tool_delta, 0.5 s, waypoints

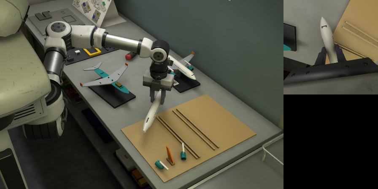R 67 821 1025, 0 100 0, 95 0 -32, 30. Base. Camera 907, 0 61 79, 100 0 0

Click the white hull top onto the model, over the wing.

R524426480500500586470 B500500500
